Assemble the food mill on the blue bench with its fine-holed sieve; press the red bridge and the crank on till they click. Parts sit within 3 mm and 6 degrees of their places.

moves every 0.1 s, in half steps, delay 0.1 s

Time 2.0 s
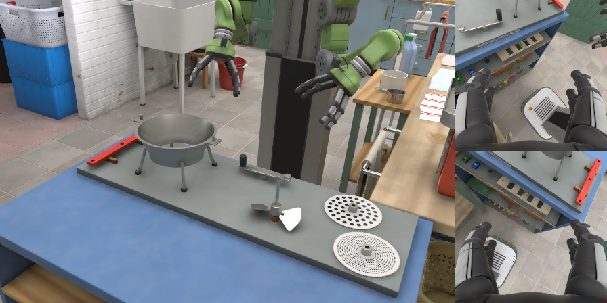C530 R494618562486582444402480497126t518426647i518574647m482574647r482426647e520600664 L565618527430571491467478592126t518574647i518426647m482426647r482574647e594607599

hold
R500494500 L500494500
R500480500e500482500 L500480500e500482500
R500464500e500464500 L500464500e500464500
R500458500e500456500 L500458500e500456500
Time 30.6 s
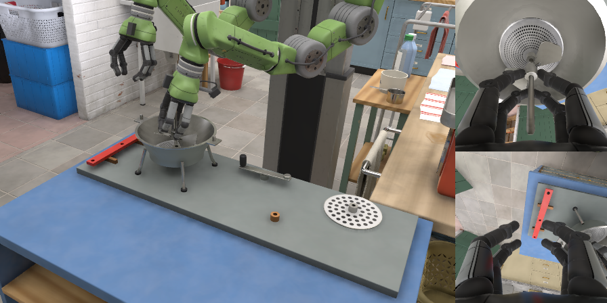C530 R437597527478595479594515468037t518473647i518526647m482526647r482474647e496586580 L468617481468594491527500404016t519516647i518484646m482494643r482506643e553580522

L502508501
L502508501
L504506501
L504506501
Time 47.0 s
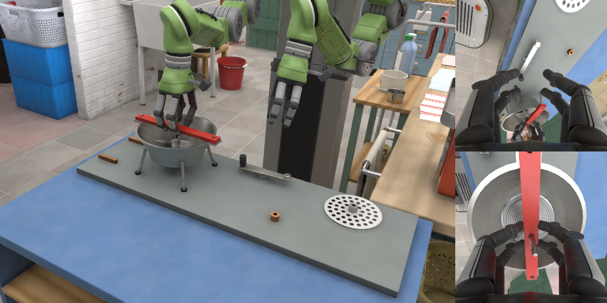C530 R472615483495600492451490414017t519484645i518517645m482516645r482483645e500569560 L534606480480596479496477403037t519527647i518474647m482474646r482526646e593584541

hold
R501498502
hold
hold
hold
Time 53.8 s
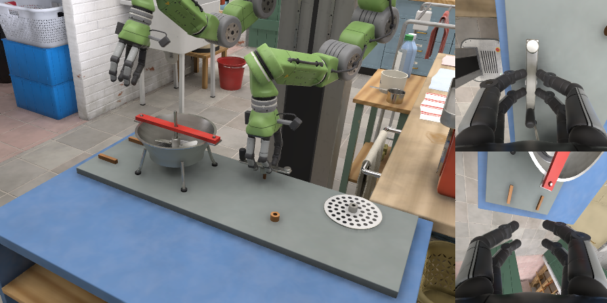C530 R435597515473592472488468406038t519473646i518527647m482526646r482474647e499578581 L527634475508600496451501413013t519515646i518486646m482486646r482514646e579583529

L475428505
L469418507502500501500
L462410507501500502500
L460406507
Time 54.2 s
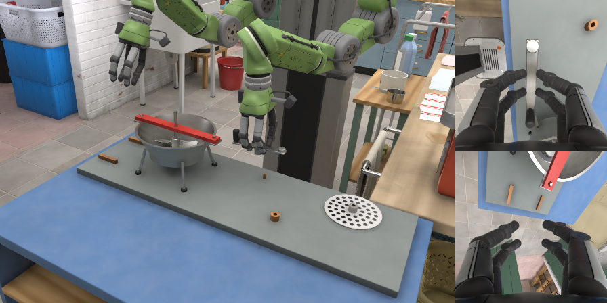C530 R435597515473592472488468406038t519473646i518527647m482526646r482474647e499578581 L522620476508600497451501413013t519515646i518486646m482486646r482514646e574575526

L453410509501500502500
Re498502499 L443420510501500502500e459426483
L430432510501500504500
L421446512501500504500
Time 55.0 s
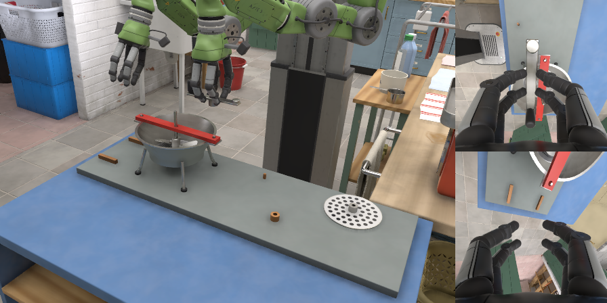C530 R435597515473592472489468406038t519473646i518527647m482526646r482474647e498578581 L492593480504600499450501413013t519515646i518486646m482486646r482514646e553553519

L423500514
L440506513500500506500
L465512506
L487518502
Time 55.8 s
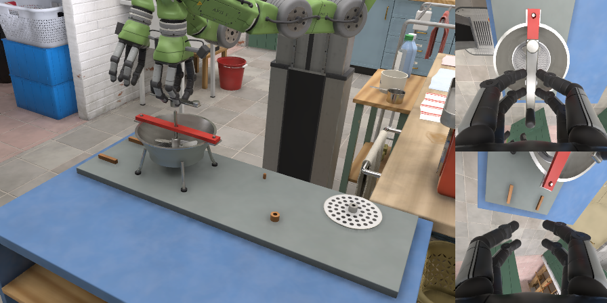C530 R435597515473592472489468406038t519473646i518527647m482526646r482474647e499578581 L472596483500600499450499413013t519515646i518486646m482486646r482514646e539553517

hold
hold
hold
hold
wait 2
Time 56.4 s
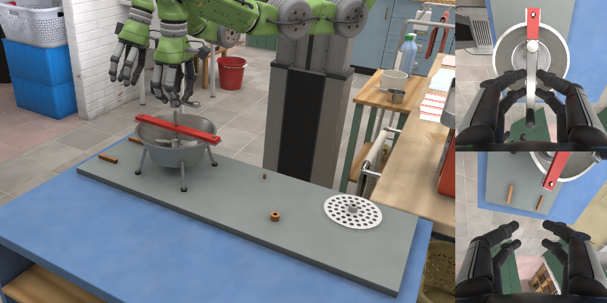C530 R435597515473592472489468406038t519473646i518527647m482526646r482474647e499578581 L472597483499600499450499413013t519515646i518486646m482486646r482514646e539554517

hold
L504500499
L506504495
L507506496
L504506499
L504508501
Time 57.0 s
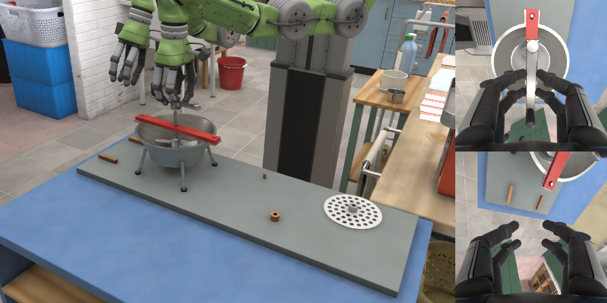C530 R435597515473592472489468406038t519473646i518527647m482526646r482474647e499578581 L472598483499600499450499413013t519515646i518486646m482486646r482514646e540554517

L504508501
L504510501
L504508501
L504508501
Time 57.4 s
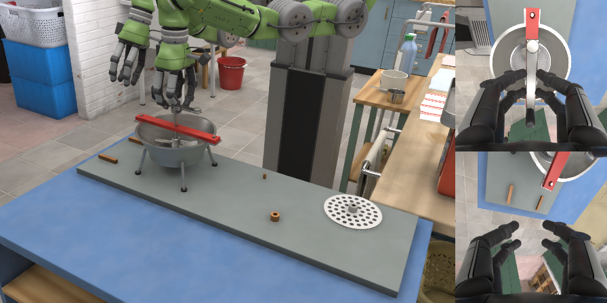C530 R435597515473592472489468406038t519473646i518527647m482526646r482474647e499578581 L472600483499600499450499413013t519515646i518486646m482486646r482514646e540556517

L504508501
L504506501
hold
hold
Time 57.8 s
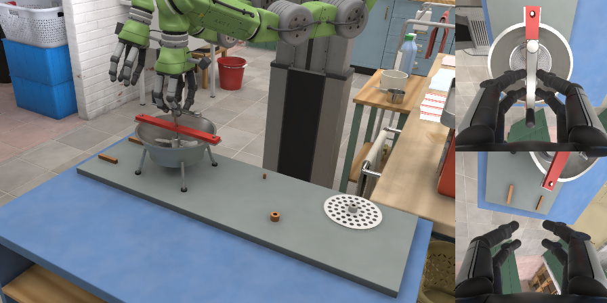C530 R435597515473592472489468406038t519473646i518527647m482526646r482474647e499578581 L472602482499600499450499413013t519515646i518486646m482486646r482514646e540557517

L502500501t500494497i500510496m500512495r500488495
Lt500498499i500503499m500504499r500496499
Lt500501500i500499500m500499500r500501500
Lt500501500i500499500m500499500r500501500
Lt500502500i500498500m500498500r500502500
Lt500502500
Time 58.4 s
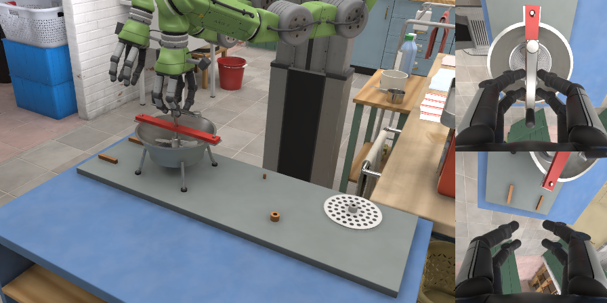C530 R435597515473592472489468406038t519473646i518527647m482526646r482474647e499578581 L472602482499600499450499413017t519516646i518484646m482484646r482516646e540557517

L504496501
L504482501i500499500m500498500r500502500
L503472503i500498500r500502500
L503478503t500501501m500498500r500502500
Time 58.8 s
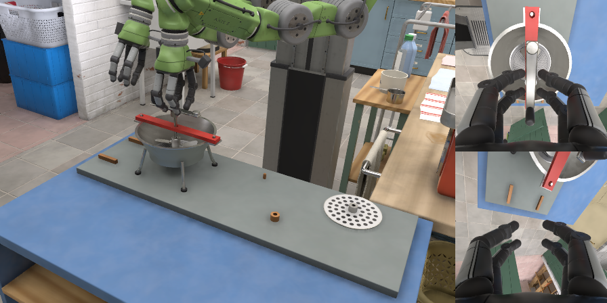C530 R435597515473592472489468406038t519473646i518527647m482526646r482474647e499578581 L472600482499600499450499413020t519518646i518482646m482482646r482518646e540557517

L504490501i500498501
Lt500501501
Lt500501500
Lt500497500i500503500m500502500r500498500
L504500501t500495500i500505500m500505500r500496500
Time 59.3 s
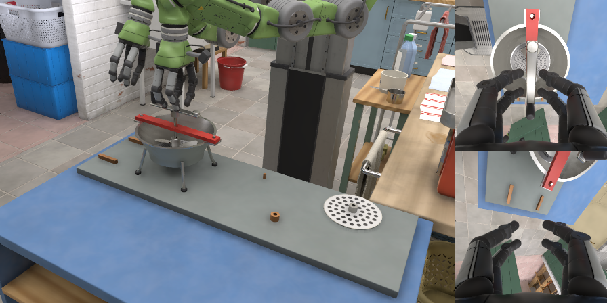C530 R435597515473592472489468406038t519473646i518527647m482526646r482474647e499578581 L472599482499600499450499413023t519520647i518480647m482481646r482519646e540555517

L504504501t500495500i500505500r500496500
L504512501t500495500i500505500m500505500r500495500
L504520501i500504500m500504500r500495500
L504520501t500497498i500505498m500505498r500496498
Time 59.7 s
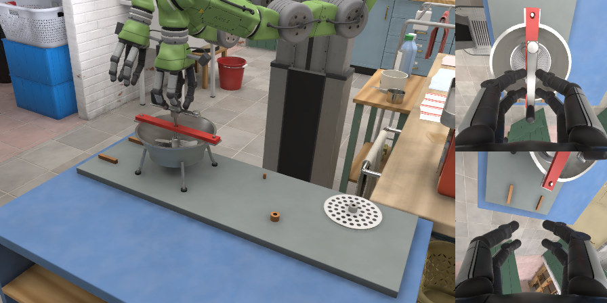C530 R435597515473592472489468406038t519473646i518527647m482526646r482474647e499578581 L472600482499600499450499413011t519513647i518486647m482486646r482515646e540556517

L503524503t500495498i500509496m500508497r500493497
L504526501
L504526501
L504518501i500508498
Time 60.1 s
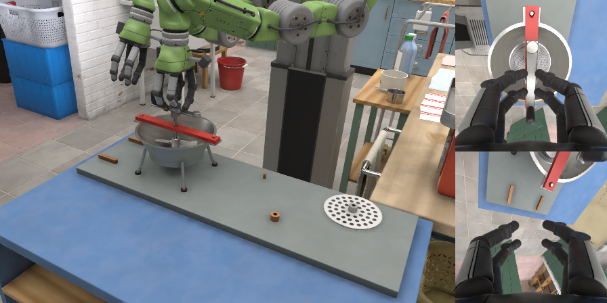C530 R436596516473592472489468406038t519473646i518527647m482526646r482474647e498578581 L472601483498600498450498413011t519513646i518486646m482487646r482513646e540557517

L504510501501500498500
L504498501
L504488501
L504488501
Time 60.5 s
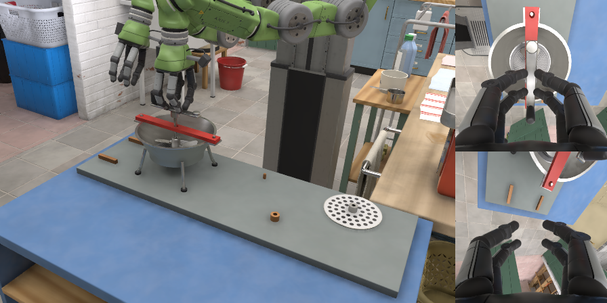C530 R435597515473592472489468406038t519473646i518527647m482526646r482474647e498578581 L472600483499600499450498413006t519510645i518489646m482489645r482511645e540557517

Lt500497499i500506498m500506498r500494498
Lt500496498i500507497m500507497r500493497
Lt500495498i500508497m500508497r500491497
Li500510496m500509496r500490496
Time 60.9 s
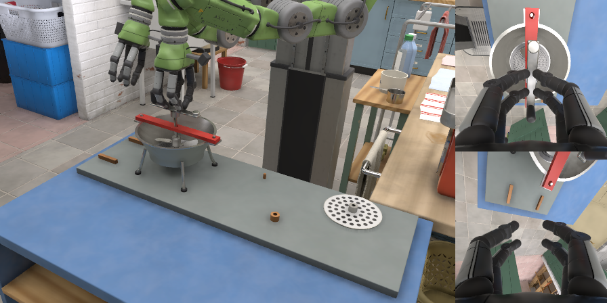C530 R435597515473592472489468406038t519473646i518527647m482526646r482474647e499578581 L472600482499600499450498413003t519509645i518490645m482490645r482512645e540556517

Lt500494498m500510496
Lt500498498i500505497m500505497r500494497
Lt500506500i500495500m500496500r500503500
Lt500512501i500489501m500489501r500509501
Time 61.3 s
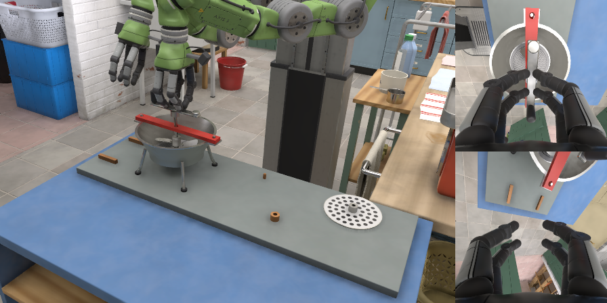C530 R435597515473592472489468406038t519473646i518527647m482526646r482474647e499578581 L472600482499600499450498413003t519510645i518490645m482490645r482512646e540556517

Li500488502m500488502r500510501
Lm500492501
hold
hold
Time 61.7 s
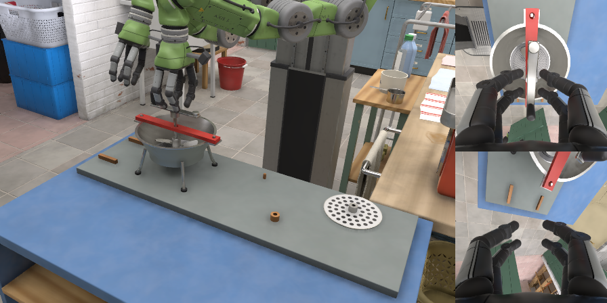C530 R435597515473592472489468406038t519473646i518527647m482526646r482474647e499578581 L472599483499600499450498413026t519521646i518479647m482479646r482521646e540556517

L504500501
L504510501
L504520501
L504514501
L504504501
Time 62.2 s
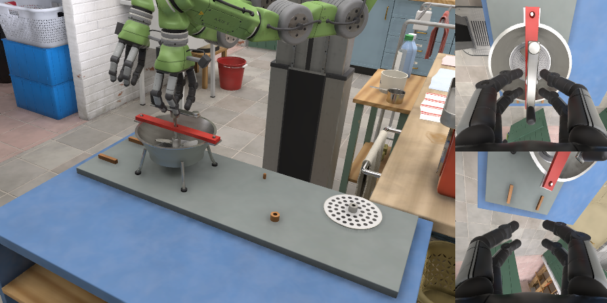C530 R435597515473592472489468406038t519473646i518527647m482526646r482474647e499578581 L472602482499600499450498413027t519521646i518479647m482479646r482522646e540557517

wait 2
Lt500498500i500503500m500502500r500498500
Lt500492500i500505500m500508500r500492500
Lt500496500i500505500m500510500r500490500
Lt500495500i500505500m500504500r500495500
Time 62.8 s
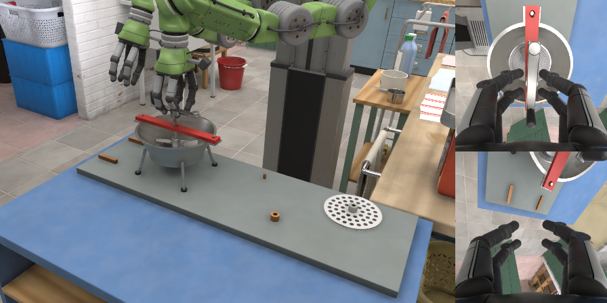C530 R435597515473592472489468406038t519473646i518527647m482526646r482474647e499578581 L472603482499600499450498413022t519518646i518481647m482481646r482519646e540558517

Lt499500500i500505500m500499500r500499500
Lt500498500i500503499m500504499r500496499
Lt500493497i500510495m500513495r500488495
Lt500488495i500517493m500520492r500481492
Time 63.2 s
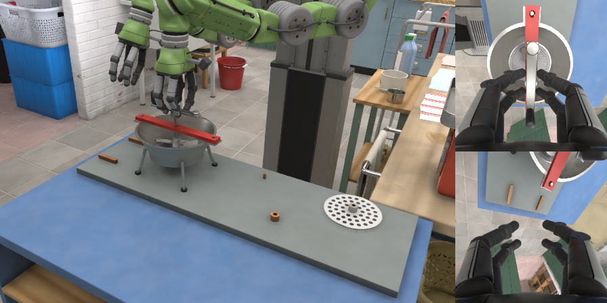C530 R435597515473592472489468406038t519473646i518527647m482526646r482474647e499578581 L472602482499600499450498413016t518516647i518484647m482484647r482516647e540558517

Lt500486494i500519492m500521491r500479491
Li500518492
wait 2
L504492501
L504490501
L502490501
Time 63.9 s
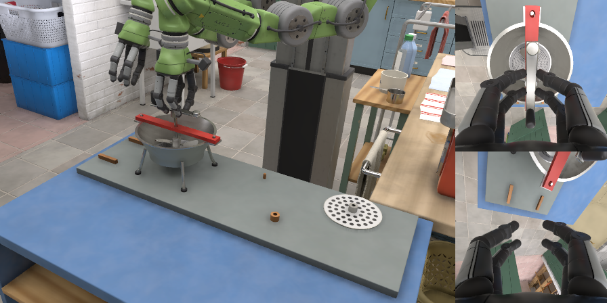C530 R435597515473592472489468406038t519473646i518527647m482526646r482474647e499578581 L472602482499600499450498413013t518514646i518486646m482486646r482514646e540558517

L502492501
hold
hold
hold
